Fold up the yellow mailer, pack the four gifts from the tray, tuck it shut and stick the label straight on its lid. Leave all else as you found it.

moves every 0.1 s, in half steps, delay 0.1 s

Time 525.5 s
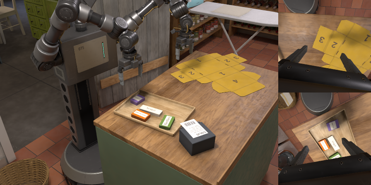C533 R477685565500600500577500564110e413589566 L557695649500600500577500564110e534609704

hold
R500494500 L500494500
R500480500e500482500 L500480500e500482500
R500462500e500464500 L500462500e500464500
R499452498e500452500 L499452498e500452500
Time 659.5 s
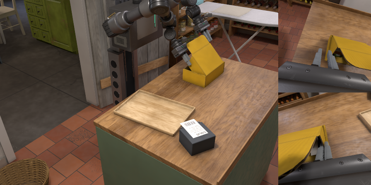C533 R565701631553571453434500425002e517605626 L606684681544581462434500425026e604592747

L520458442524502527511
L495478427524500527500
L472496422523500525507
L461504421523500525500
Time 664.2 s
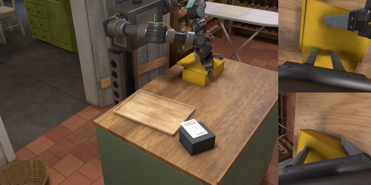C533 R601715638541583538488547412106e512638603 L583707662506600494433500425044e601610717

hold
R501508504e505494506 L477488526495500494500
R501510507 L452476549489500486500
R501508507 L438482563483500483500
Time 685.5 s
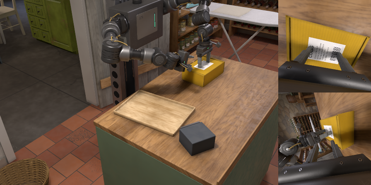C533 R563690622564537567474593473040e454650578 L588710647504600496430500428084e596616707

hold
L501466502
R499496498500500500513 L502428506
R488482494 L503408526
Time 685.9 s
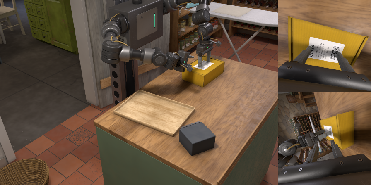C533 R564690622564537567474593473041e454650578 L589704647504600496430500428084e595612709

R475468492500500500526 L506414555
R470458488 L510420569
R469456487500500500513 L513424572e511440574
R469458484 L511426571
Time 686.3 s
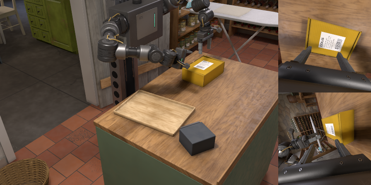C533 R558682620564537567474593473079e448647578 L590687660504600495430500428084e598600722

R469462484 L509430568
R480474491 L504454543
hold
L501500502
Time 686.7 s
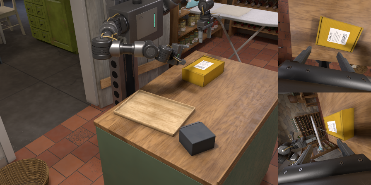C533 R554677618564537567474593473079e443644578 L591677669504600495430500428084e599593732

hold
hold
hold
hold
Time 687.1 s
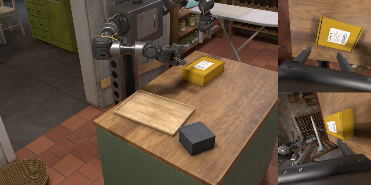C533 R554677617564537567474593473079e443644578 L591678669504600496430500428084e599593732

R497498503 L500498503
hold
hold
hold
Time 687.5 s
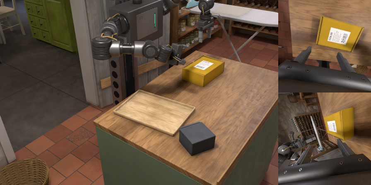C533 R554677618564537567474593473079e442644578 L591678669504600496430500428084e599593733

hold
hold
hold
hold
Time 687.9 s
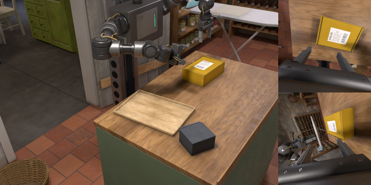C533 R554677618564537567474593473079e442644578 L591678669504600496430500428084e599593733

hold
hold
hold
hold
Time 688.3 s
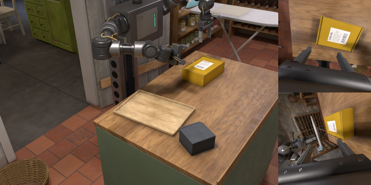C533 R554677618564537567474593473079e442644578 L591678669504600496430500428084e599593733

done
